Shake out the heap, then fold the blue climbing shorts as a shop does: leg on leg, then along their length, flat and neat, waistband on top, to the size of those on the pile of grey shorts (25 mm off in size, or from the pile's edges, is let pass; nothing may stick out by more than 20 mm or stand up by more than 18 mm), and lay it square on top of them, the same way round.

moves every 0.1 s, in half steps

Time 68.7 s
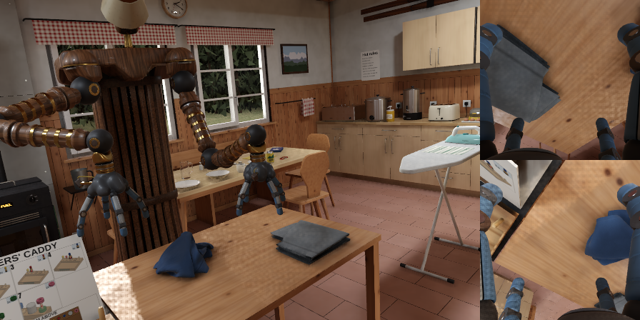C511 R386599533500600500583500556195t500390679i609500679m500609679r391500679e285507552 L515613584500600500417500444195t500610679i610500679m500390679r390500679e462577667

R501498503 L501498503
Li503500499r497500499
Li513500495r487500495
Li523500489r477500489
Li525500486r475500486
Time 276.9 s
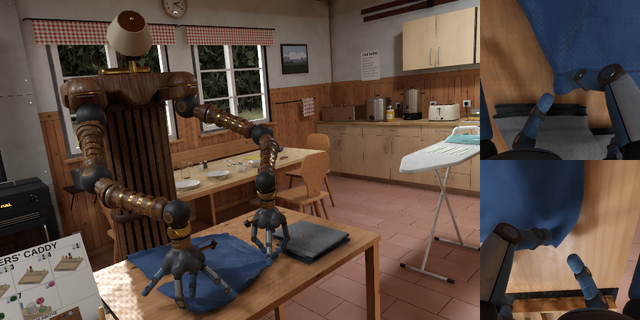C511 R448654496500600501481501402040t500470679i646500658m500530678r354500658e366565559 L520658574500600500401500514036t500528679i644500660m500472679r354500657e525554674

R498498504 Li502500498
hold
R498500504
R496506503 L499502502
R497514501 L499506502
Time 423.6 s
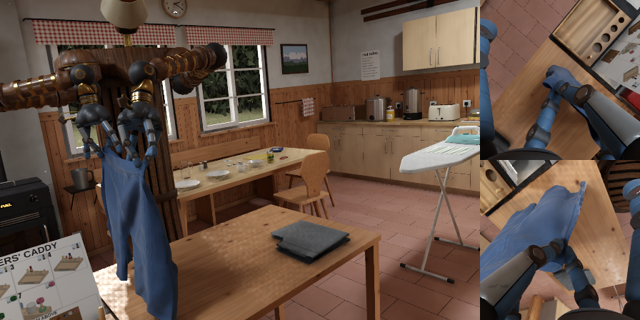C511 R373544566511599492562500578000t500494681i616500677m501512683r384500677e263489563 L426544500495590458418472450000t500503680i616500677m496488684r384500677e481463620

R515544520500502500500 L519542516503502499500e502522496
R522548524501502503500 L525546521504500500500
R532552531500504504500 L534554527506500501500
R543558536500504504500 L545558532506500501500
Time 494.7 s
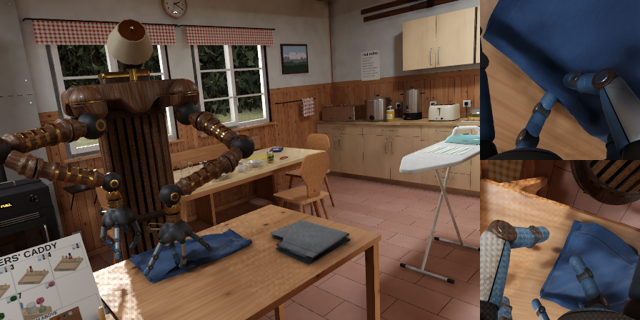C511 R365648595501600500598499520050t500465679i646500658m500535679r354500657e285529550 L427661571499600500444500583021t500521678i637500665m500481678r359500661e501561640

Li505500496
Li507500494
Lt500499500
hold
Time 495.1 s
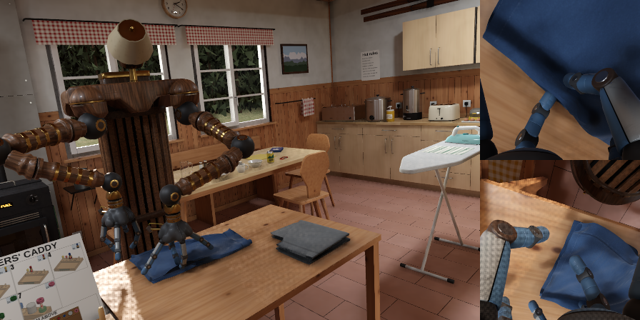C511 R365648595501600500598499520050t500465679i646500658m500535679r354500657e285529550 L427661571499600500444500583021t500520679i644500659m500480679r354500657e501561640

hold
L501484503t500504500m500496500
L502470501t500510500m500491500
L503466499t500515500m500485500e503478493
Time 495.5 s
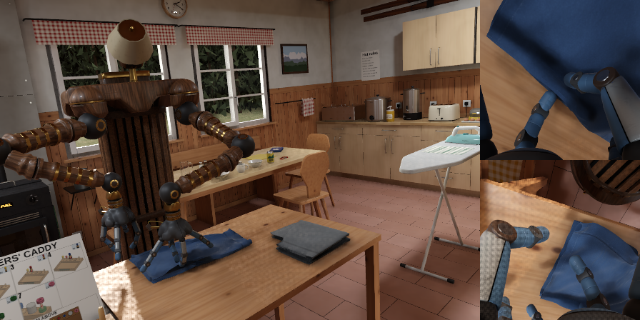C511 R365648595501600500598499520050t500465679i646500658m500535679r354500657e285529550 L427658571499600499444500583027t500524679i646500658m500477678r354500657e502560640

L502470501t500513500m500486500
L500474500
L503480499500498500500
L502484496500488500500
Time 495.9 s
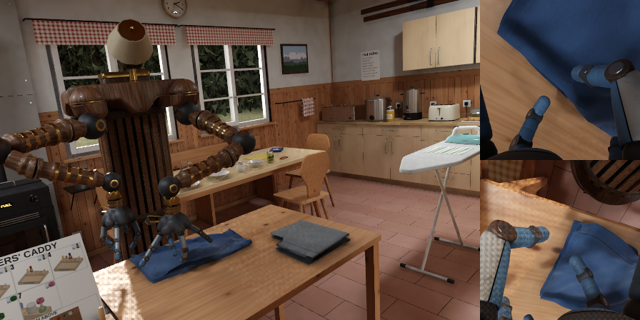C511 R365648595501600500598499520050t500465679i646500658m500535679r354500657e285529550 L428653570499600499444500583053t500536679i646500658m500464678r354500657e503556639

L498488495500478500500t500501500
L492490489501474498500
L487490485501474498500
L482490482500474500500e478500481
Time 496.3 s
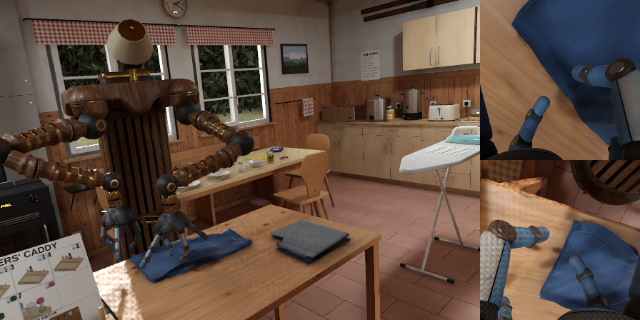C511 R365648595501600500598499520050t500465679i646500658m500535679r354500657e285529550 L426650568500600500430500571054t500537679i646500658m500463679r354500657e500557638

L481492480500474500500e476500480
L480492477500474500500e474502481
L478492476500474500500
L477494478498474499500
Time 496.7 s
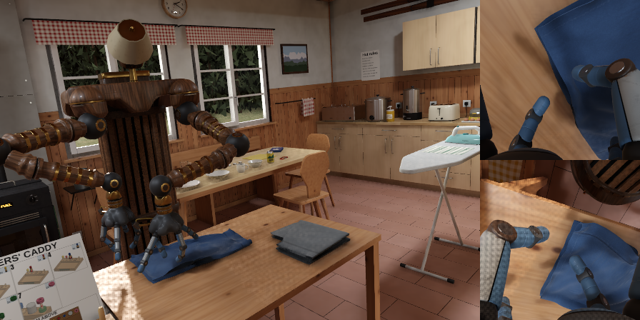C511 R365648595501600500598499520050t500465679i646500658m500535679r354500657e285529550 L421649562500600501417500555054t500537679i646500658m500463679r354500657e495557633

L476496480498474499500
L476496480500476500500
L478496481500474500500
L479496483497474501500e475502484
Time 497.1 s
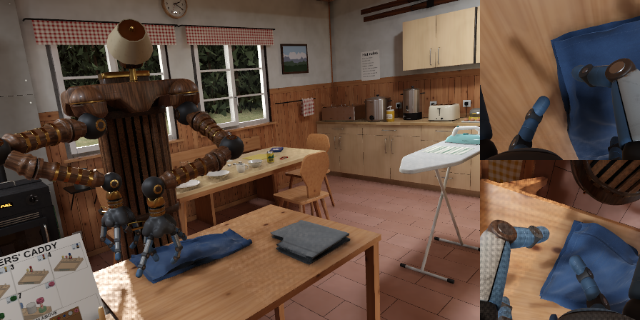C511 R365648595501600500598499520050t500465679i646500658m500535679r354500657e285529550 L416648557500600501407500537054t500537679i646500658m500463679r354500657e488559630

L482498487498474499500
L484498488498474499500
L482498487498474499500
L483498485499476502500
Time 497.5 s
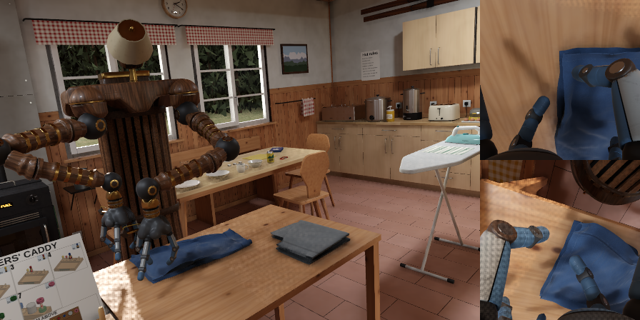C511 R365648595501600500598499520050t500465679i646500658m500535679r354500657e285530550 L412648553501600501402501517054t500537679i646500658m500463679r354500657e483560627

L482500487499476502500
L482502487498474499500
L480500486498474499500e472498484
L482500487500474500500
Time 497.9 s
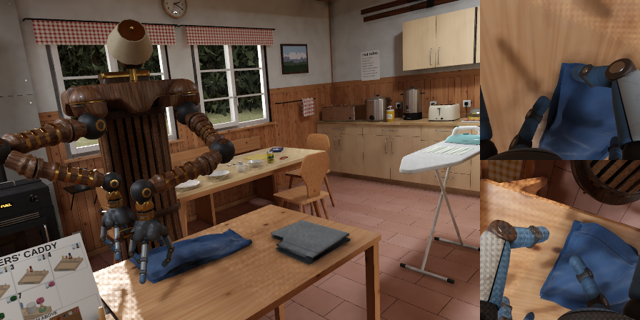C511 R365648595501600500598499520050t500465679i646500658m500535679r354500657e285530550 L408649550500600501400500498054t500537679i646500658m500463679r354500657e478561625

L481500489500474500500
L483502490498474499500
L483502490497476501500
L489500495499486502500
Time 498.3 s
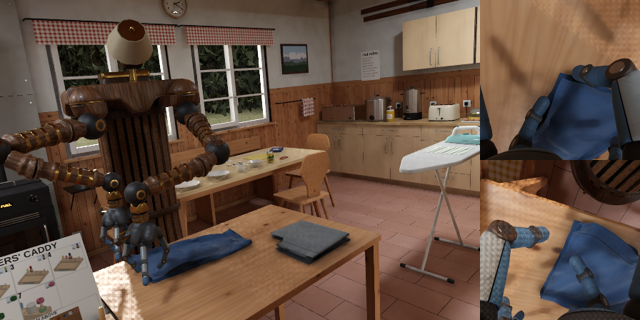C511 R365648595501600500598499520050t500465679i646500658m500535679r354500657e285530550 L404650546500600501403500478054t500537679i646500658m500463679r354500657e473562623

hold
hold
hold
R507506508500496500500 L503504512499498497500m500501500
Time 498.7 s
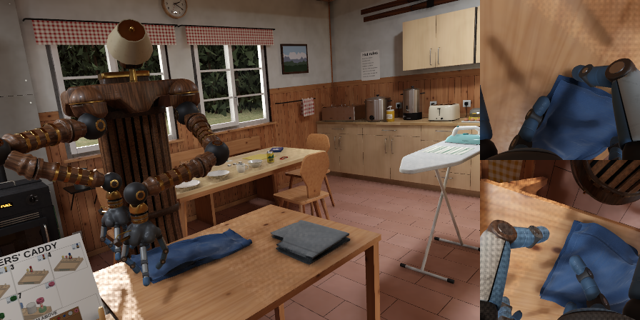C511 R365648595501600500598499520050t500465679i646500658m500535679r354500657e285530550 L403650546500600501403500476054t500537679i646500658m500463679r354500657e473563623

R514512513501494498500 L505510522500496496500t500493498i498500501m500510497r503500503
R515514516502494496500 L507512523500496496500t500498500i500499500m500501500r499500500
R514514513500494496500 L508512521502496496500t500495498i499500500m500508497r501500501
R512516512500494496500 L505512522503496495500t500488495i494500505m500517492r507500505
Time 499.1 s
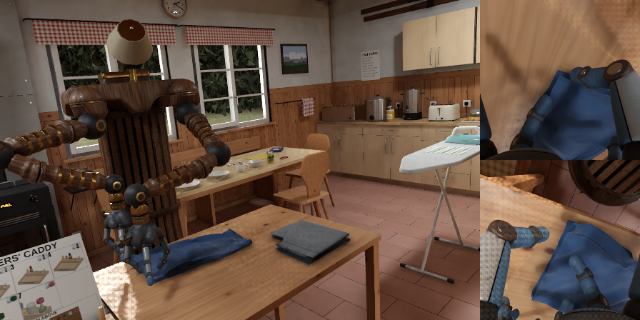C511 R368652597503600501597497525050t500465679i646500658m500535679r354500657e287534549 L405652550503600501404503473046t500534678i645500658m500468677r354500658e474564624

R512516512503494495500 L504512520501496494500t500499500i500501500m500502500r501500500e495500497
R511514510503494495500 L503512517500496496500t500496499i496500503m500506498r504500503e495500497
R508514511500494496500 L502512514500496496500t500508504i504500496m500487506r495500496
R508516511500494496500 L503514512502496496500r497500498
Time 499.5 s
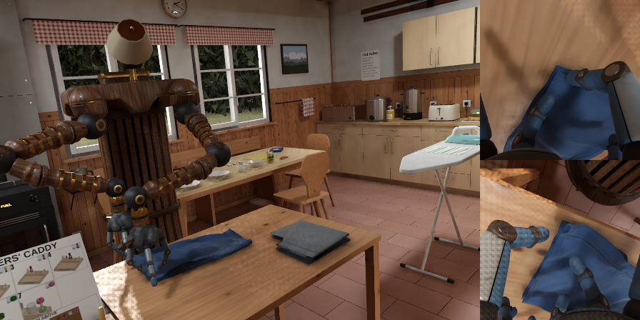C511 R370655599506600502595493530050t500465679i646500658m500535679r354500657e288537549 L405656554507600502405507470035t500529676i641500661m500475675r358500660e474565624

R507516508502494496500 L503514512502496496500r496500497
R506514505501496498500 L502514510
R506516505 L500516509t500501500i501500500
R506518507 L503516508
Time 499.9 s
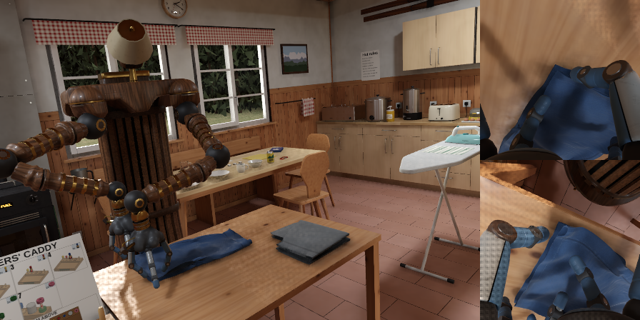C511 R372659600508600503594492532050t500465679i646500658m500535679r354500657e289541549 L406659555509600503406509468049t500534679i646500657m500465679r354500657e473567625

R504516506 L503516508
R503514504 L501514507
R503512504 L500512504
R503508504 L501508503
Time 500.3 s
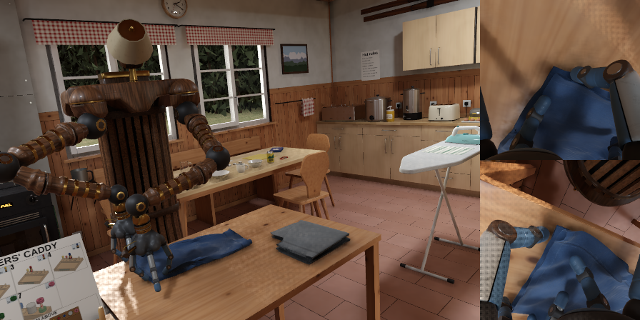C511 R373663601508600503594492532050t500465679i646500658m500535679r354500657e290544550 L406663556509600503406509468049t500535679i646500657m500465679r354500657e473569626

R501506503 L501504503
R499504502 L501504503
R500504504 L500504504e494496495
R500504504 L498502504
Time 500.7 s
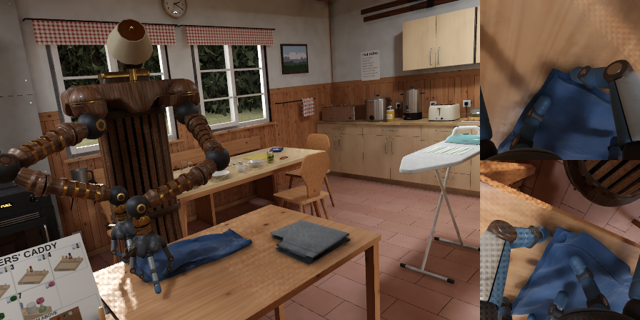C511 R373664601508600503594492532050t500465679i646500658m500535679r354500657e290545550 L406664556509600503406509468049t500534678i646500657m500465679r354500657e473569626

R501504503 L501504503
R501504503m500500499 L501504503t500501501
hold
R501504503 Lt500502502
Lt500503502
Rt500499501
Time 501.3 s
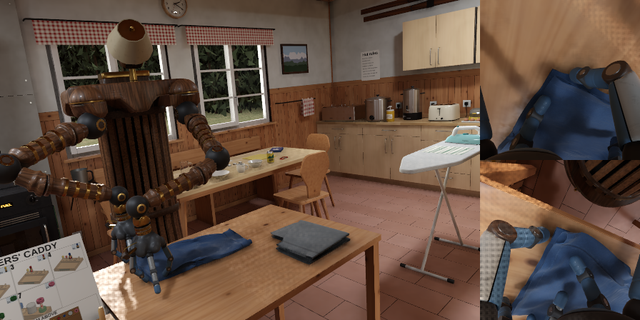C511 R373664601507600503594492532049t500466678i646500658m500535678r354500657e290545550 L406664556508600502405508468048t500533678i646500657m500465679r354500657e473569626

Lt500504502
hold
R501504503500500500500t500498501 L503504504500500500500t500505502
R501504503498500504500 L503504504498500504500
R501504503497500505500 L503504504497500505500
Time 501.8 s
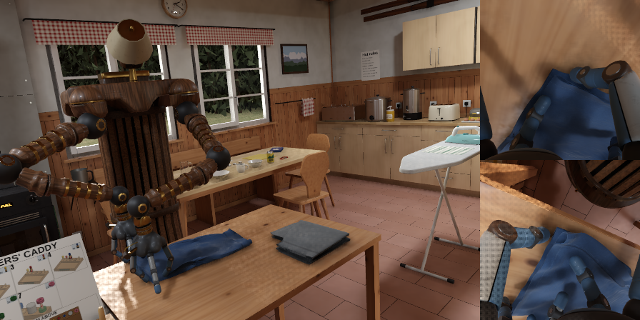C511 R373664601506600502594494533049t500466678i646500658m500535678r354500657e292546549 L406664556506600502405506468048t500533679i646500657m500465679r354500657e474569627

R503504504497500505500 L501504503498500504500
R501502503m499500501 Lt500505501
Rt500498501 L499502502
Rm500501502
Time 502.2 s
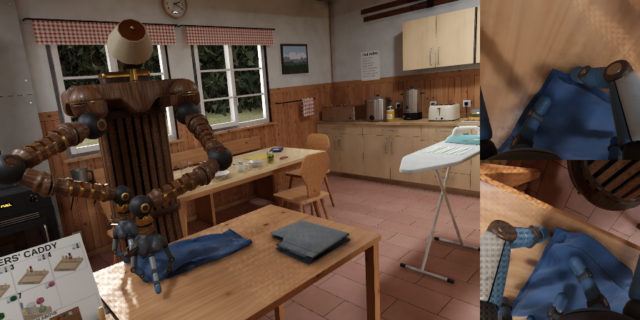C511 R373664601503600501594497533049t500465679i646500658m500534678r354500657e295546549 L406664556504600501405504468050t500535679i646500657m500466679r354500657e475570627

Lm500499500
Rt500502501m500498501 L501502503t500500501m500502500
R502504501t500505500m500495500 L503502504t500496500m500505500
R504504502t500506500m500494500 L506502505t500495500m500504500
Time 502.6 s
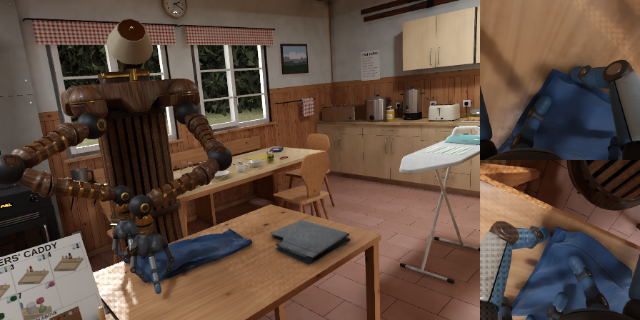C511 R373664601503600501594496533045t500468679i646500658m500532679r354500657e294546549 L406664556504600501405504468047t500534679i646500657m500468679r354500657e475570627

R507504503500500500500t500507499m500494499e511502496 L508504506t500494500m500505500
R506504505t500506500m500495500e509500495 L506502505t500495500m500505500
R505504504500500500500t500506500m500495500 L506502505501500498500t500495500
R505502503501500498500t500505500 L506502505t500495500m500504500
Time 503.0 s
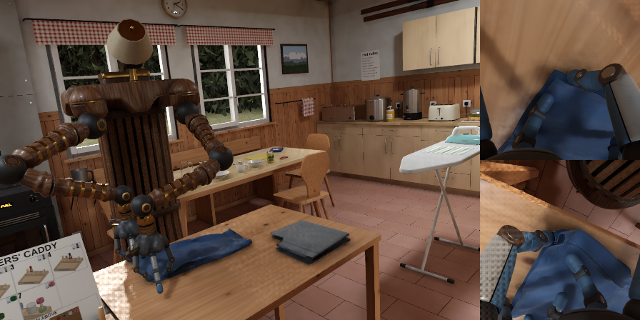C511 R374664601504600501594496533031t500475679i646500658m499526679r354500657e296546548 L407664557505600501405505468035t500528679i646500657m500473679r354500657e476570628

R507504503t500506500m501495500 L506502505501500498500t500495500m500504500
R506504505t500506500m500495500 L508502506t500495500m500504500
R506502505t500505500 L508502506501500498500t500495500m500504500
R506504505501500498500t500506499m500495500 L508502506t500495500m500504501
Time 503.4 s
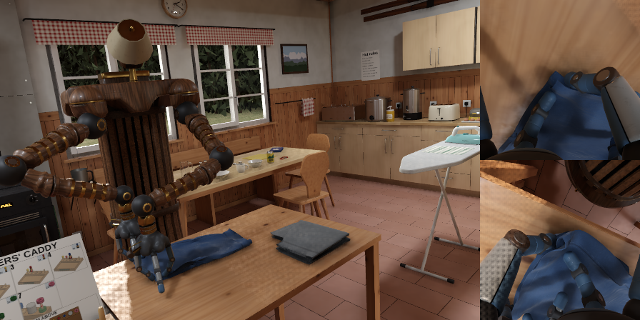C511 R376664602505600502594495533020t500481679i646500658m500521678r354500657e296547548 L409664557506600502405506469024t500522679i646500657m500478678r354500657e477570628

R506504505t500506499m500495500 L506502505501500498500t500495500m500504501
R506502505t500505500 L506502505t500495500m500504501
R507502503t500505500m500496500 L506502505501500498500t500495500m500504500
R506504505t500505500m500496500 L508502506t500495500m500505500
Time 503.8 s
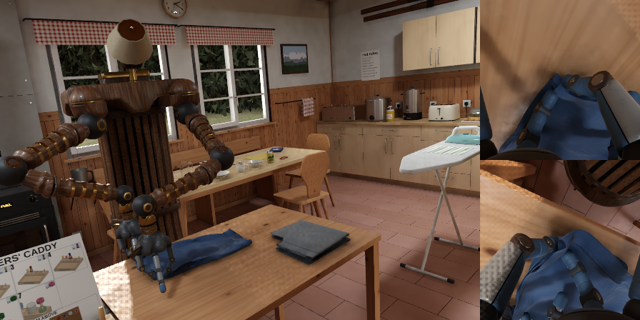C511 R377664602506600502594494533009t500487679i646500658m500516678r354500657e297548548 L410664558506600502405507468013t500516679i646500657m500484679r354500657e477570628

R506504505501500498500t500505500m500496501 L508502506499500497500t500495500
R506502505t500505500m500496501 L508502506t500494499m500504500
R506502505m500496501 L508504506501500498500t500494499m500505500
R506504505t500501499m500495500 L509504504m500505500
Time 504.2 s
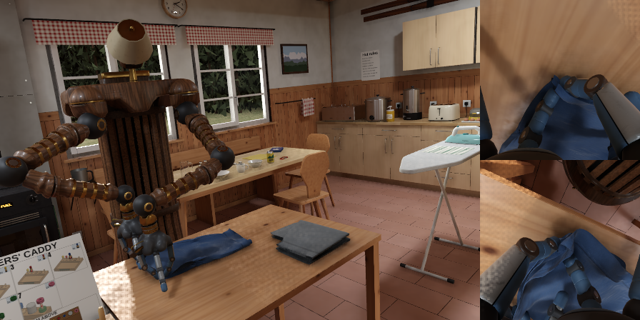C511 R378664602506600502594493533003t500489681i646500658m500512680r354500657e297548548 L411664558507600502405508469006t500513680i646500657m499487679r354500657e478570629

Rt500509495i499500501m500490495r501500501 Lt500499499m500503500
R503506504501500498500t500523486i495500504m500473481r506500505 Lt500485492i498500502m501518489r503500503
Rt500534477i493500506m500460467r507500506 Lt500473483i495500505m501534475r507500506
Rt500536474i492500506m500457462r508500506 Lt500465474i491500508m501544461
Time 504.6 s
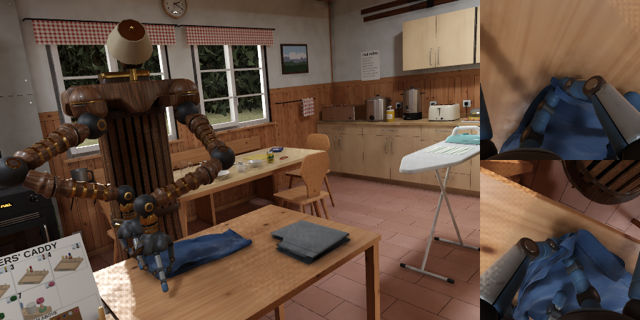C511 R379664603507600503594492533000t500491680i641500662m500511679r359500662e297548548 L412664558508600502405508469001t500511679i643500660m499490679r358500661e478570629

Ri492500506r508500506 Li491500507m501543462r508500506
R501502503i492500506r508500506 L503502504t500467475i492500506r508500506
R501494503i492500505r508500505 L503494504i492500506r508500506
R499484502i492500505r508500505 L501484503i492500505r508500505e501488494
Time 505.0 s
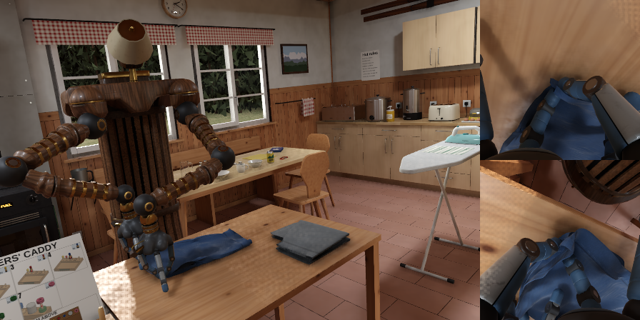C511 R379663603507600503594492533000t500491680i631500669m500511679r369500669e297548548 L412664558508600502405508469001t500510679i633500668m499490678r367500668e478570629

R500474504498500504500i492500505r508500505 L501472503499498502500i492500505r508500505
R500468504497500505500i492500505r508500505 L501464503497498505500i494500504r508500505
R503466504497500507500i491500505r509500505 L503464504497500507500i493500504r508500505
R503466504498500510500i492500504r509500504 L503466504498502508500m501542463r509500505
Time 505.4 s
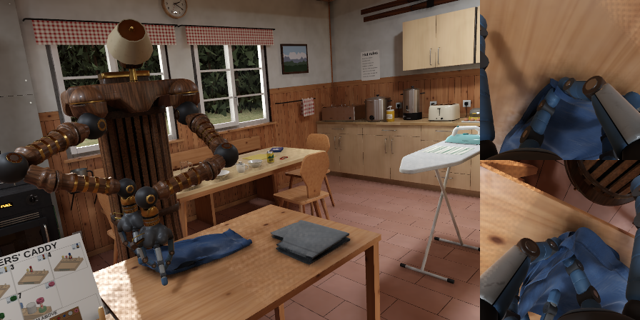C511 R379656603503600501594497533000t500491680i622500674m500511679r378500674e300544546 L412657559504600501405504468001t500510679i625500673m499490678r376500674e482567630

R501474503498500508500i494500503r507500503 L501474503499500506500i497500502r506500503
R501484503497500505500i495500502r505500502 L499484502497500505500i497500501
Lr503500501
Li499500500r503500501
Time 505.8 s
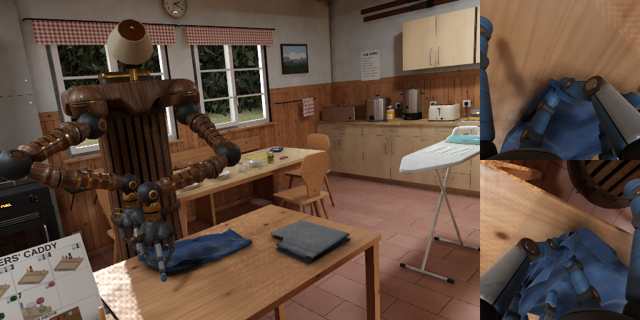C511 R379654603500600500594500533000t500491680i616500677m500511679r384500677e304542545 L412654558501600500405500468001t500510679i620500675m499490678r383500676e485567631

L501498503i497500501r503500501
Li496500502
hold
Li497500501
R502496505 L503496504
R506482510501500498500 L507484508501498498500e504488495
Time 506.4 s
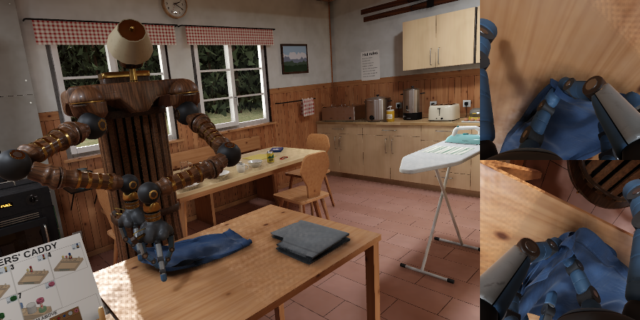C511 R379653603500600500594500533000t500491680i615500677m500511679r384500677e304542545 L412654559501600500405501468001t500510679i616500677m499490678r384500677e485567631

R514470513502500496500 L514470513e511482496
R516466517502502496500 L517464515502500496500e515482501
R518468518 L519466516e513482500
R518468518502500496500 L518470518502500496500
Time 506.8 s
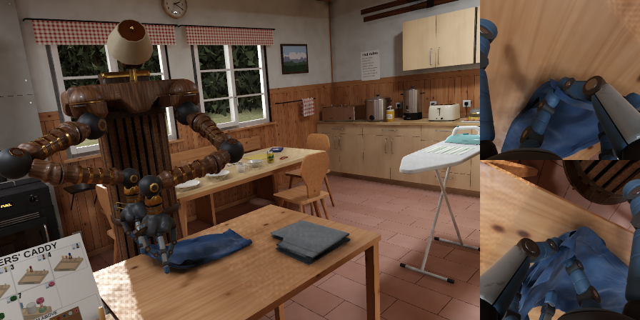C511 R382647605502600501595498532000t500491680i615500677m500511679r384500677e305540544 L415647561503600501405503468001t500510679i616500677m499490678r384500677e489563632

R520470518 L521470517
R522472519500500496500 L519470516502500496500
R521472521500500496500 L523472517
R523472522502500496500e520492494 L522474519504500497500
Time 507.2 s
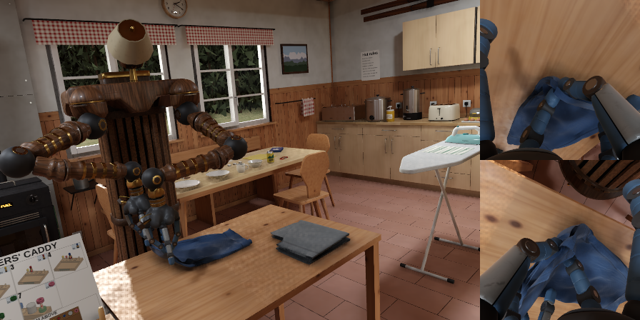C511 R387640609505600502595495532000t500491680i615500677m500511679r384500677e309540543 L420641564505600501405505468001t500510679i616500677m499490678r384500677e493560633

R525474521 L524474520
R528476520 L526474519500498500500
R527476522499500502500 L527474522499498502500
R528474524498500504500 L529474523498500504500e534488523
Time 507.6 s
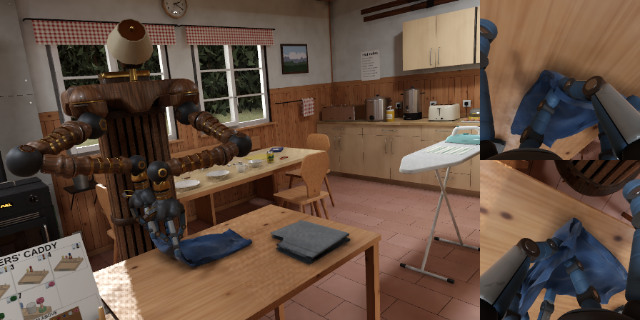C511 R392635613505600502595494532000t500491680i615500677m500511679r384500677e317539542 L425635569505600502406506467001t500510679i616500677m499490678r384500677e499558637

R532474526497500505500 L531474524498500504500
R532474526497500505500 L533474524500500504500
R532476526498500504500 L532476526500500504500
R534478527498500504500 L534476527500500504500
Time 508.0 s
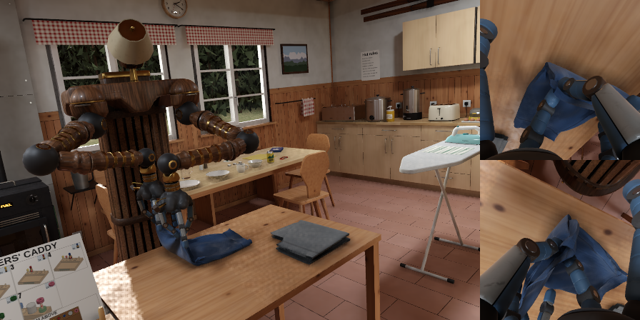C511 R399629618502600501595498532000t500491680i615500677m500511679r384500677e332539541 L432630573502600501406502467001t500510679i616500677m499490678r384500677e507557644

R535478528500500504500 L534478527500500504500e537492535
R535482528500500504500 L535482525498500504500
R534486527498500504500e566498509 L535486525498500504500
R534490527497500505500e567494508 L533490524500500504500
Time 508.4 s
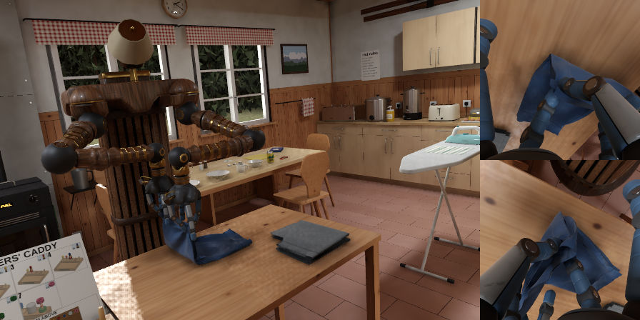C511 R407626624499600500595501532000t500491680i615500677m500511679r384500677e347539542 L440626579499600499405499467001t500510679i616500677m499490678r384500677e515556652

R534492527 L533492524500500504500
R532498526498500504500 L533498524498500504500
R532502526497500505500 L532502526497500505500
R532506526499500506500 L532506526499500506500e525508545
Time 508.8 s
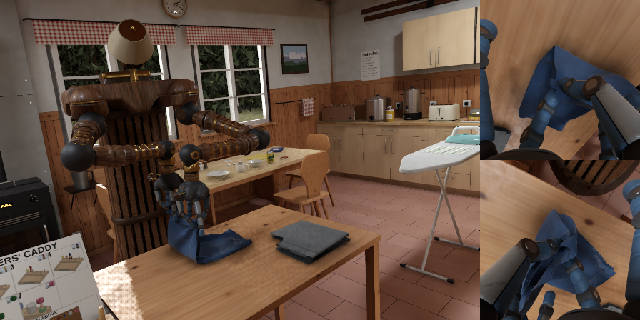C511 R414625629495600498595506532000t500491680i615500677m500511679r384500677e361540545 L447626584495600498406495468001t500510679i616500677m499490678r384500677e521557662

R534510527497500505500 L533508524499500506500e523508544
R533512524497500505500 L533510524497500505500e522510546
R532514526497500505500 L533512524497500505500
R532514526498500504500 L533514524499500506500
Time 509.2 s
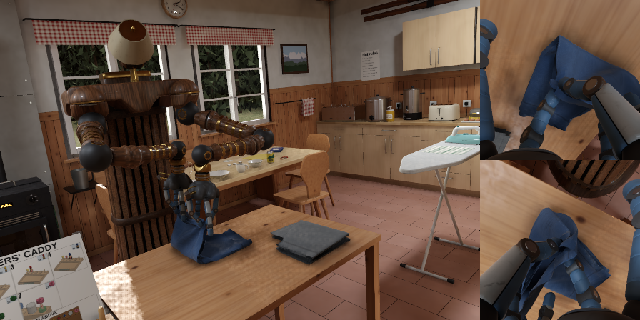C511 R422628634490599497594511531000t500491680i615500677m500511679r384500677e374543550 L454628589490599496406490468001t500510679i616500677m499490678r384500677e526559673

R530516525500498504500 L531516524499500506500
R529518523499498506500 L529516523
R527518522497500505500e543508525 L527516522498500504500e512510541
R525518521498502504500e540506523 L525516518497500505500e510510540
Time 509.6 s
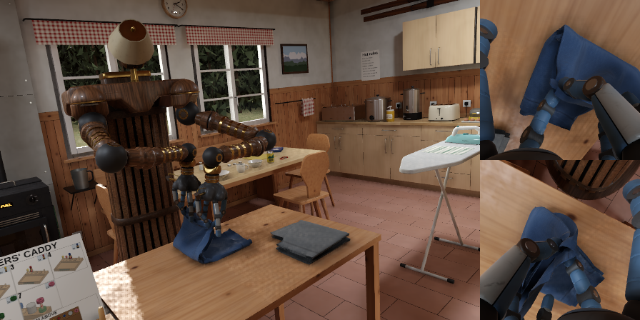C511 R429632639485599495594515532000t500491680i615500677m500511679r384500677e385546556 L461632594486599495406485468001t500510679i616500677m499490678r384500677e530563683

R524518520498500504500 L523518517499498506500e508512539
R520518518497500505500 L521518517499500506500
R519520516497500505500 L521520517497500505500
R519522516497500505500 L519522516497500507500
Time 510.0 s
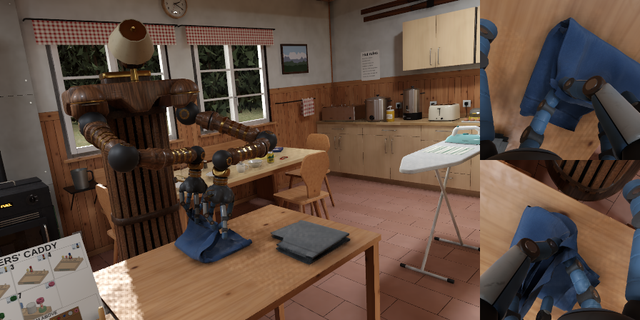C511 R434636643481598494593520531000t500491680i615500677m500511679r384500677e393548562 L467637598481598494407480468001t500510679i616500677m499490678r384500677e531566692

R519524516497500505500 L519522516497500507500
R517526515499500506500 L517524515497500505500
R516526514499500506500 L516526514497500505500
R514526513497500505500 L515524511499500506500
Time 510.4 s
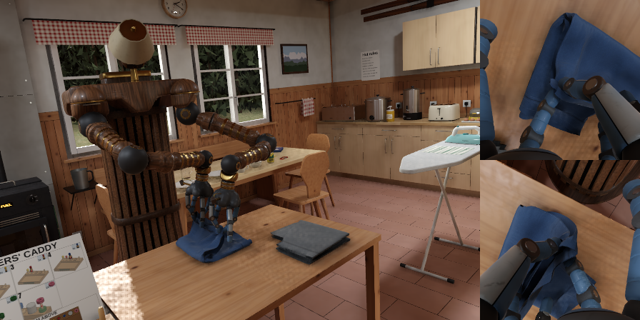C511 R439642646476597492592526531000t500491680i615500677m500511679r384500677e399552568 L471643601476597492408475469001t500510679i616500677m499490678r384500677e531570701

R514526513497500505500 L515524511499500506500e499512526
R512524512497500505500 L513522510497500507500e499512526
R510520511497500505500 L511520510497498507500
R509518509497500505500 L509518509
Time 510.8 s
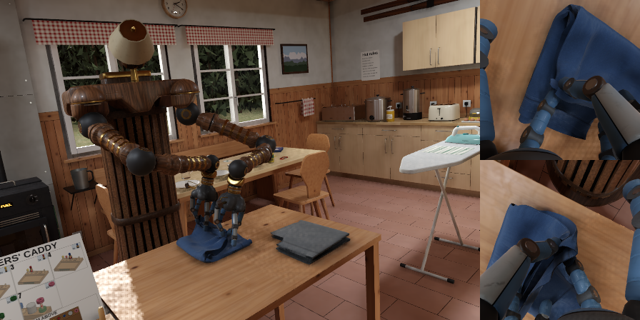C511 R442648649471595490590531530000t500491680i615500677m500510679r384500677e404555573 L474648603471595490410469469001t500510679i616500677m499490678r384500677e530573707

R507518508498500504500 L509518509498500504500
R507518508498500504500 L507516508498500504500
R506516510498500504500 L506516507498500504500
R506516507498500504500e514504518 L507514508498500504500
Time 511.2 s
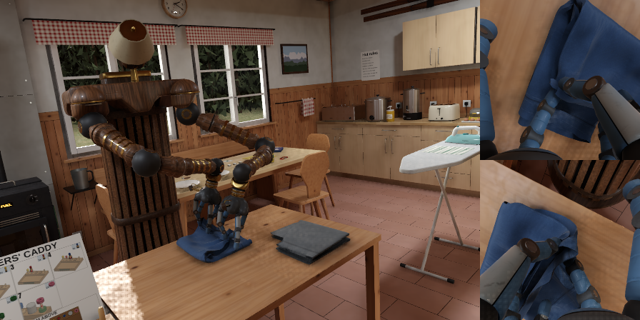C511 R444652650467594489589534530000t500491680i615500677m500510679r384500677e407558578 L476652604468594489411466469001t500510679i616500677m499490678r384500677e529576711

R506516507 L506514505498500504500
R506514507499500502500 L505514504498500504500
R503512504500500504500 L503512504500500504500
L501504503
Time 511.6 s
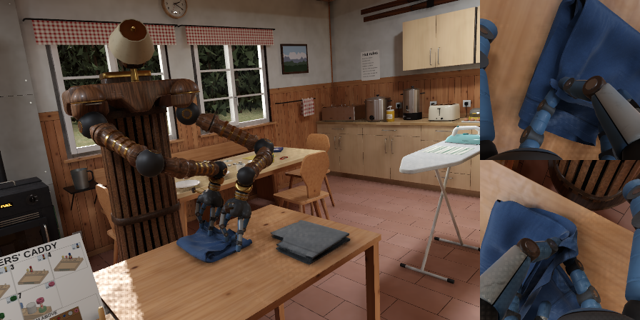C511 R445655651465593488588537530000t500491680i615500677m500510679r384500677e410559581 L478656606465593488412463470001t500510679i616500677m499490678r384500677e528578714

Rt500535473
L497498501
hold
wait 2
L496498498
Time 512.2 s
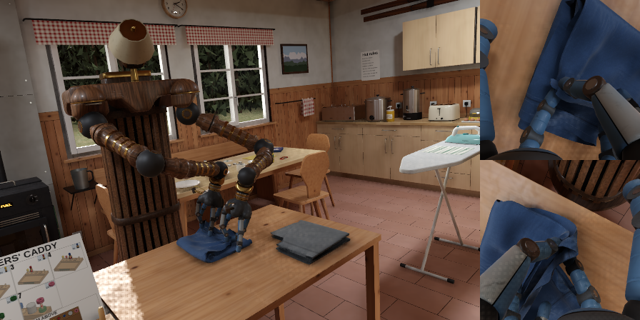C511 R445655651464593489588537530000t500491680i615500677m500510678r384500677e410559581 L478656606465593488412463470001t500510679i616500677m499490678r384500677e528578714

R496500500
L496498500
hold
hold
hold
